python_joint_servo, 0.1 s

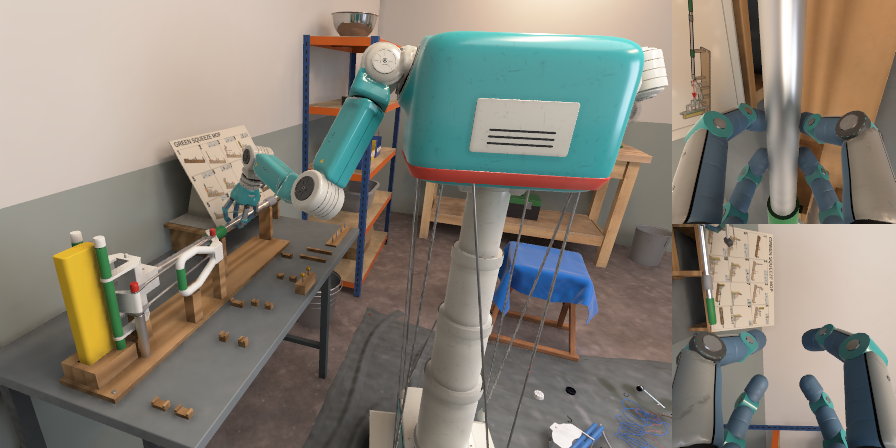R joints 73 34 -93 120 118 21 -3, 309 124 434, 3 100 -3, 71 0 70, 42, tips 0 -28 123, 28 0 123, 0 28 123, -28 0 123. L joints -24 20 44 106 19 -84 81, 137 675 145, 8 35 -93, 53 -81 -26, 31, tips 0 21 122, 23 0 122, 0 -23 122, -21 0 122. Torso joints 623. Base. Camera -920 295 584, 93 7 -37, 9 -99 4
right.servo_j([1.279, 0.588, -1.616, 2.088, 2.059, 0.358, -0.045])
right.gripper.move(0.042)
right.move_thumb(0.000, -0.028, 0.123)
right.move_index(0.028, 0.000, 0.123)
right.move_middle(0.000, 0.028, 0.123)
right.move_ring(-0.028, 0.000, 0.123)
left.servo_j([-0.425, 0.352, 0.776, 1.844, 0.340, -1.459, 1.415])
left.gripper.move(0.031)
left.move_thumb(0.000, 0.021, 0.122)
left.move_index(0.023, 0.000, 0.122)
left.move_middle(0.000, -0.023, 0.122)
left.move_ring(-0.021, 0.000, 0.122)
torso.move(0.623)
base.move(0.000, 0.000, 0.000)

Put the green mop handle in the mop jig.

right.move_thumb(0.000, -0.027, 0.123)
right.move_index(0.027, 0.000, 0.123)
right.move_middle(0.000, 0.027, 0.123)
left.servo_j([-0.449, 0.328, 0.775, 1.868, 0.316, -1.417, 1.415])
left.gripper.move(0.016)
left.move_thumb(0.000, -0.004, 0.107)
left.move_index(-0.012, 0.000, 0.099)
left.move_middle(0.002, 0.012, 0.100)
left.move_ring(0.013, 0.000, 0.098)
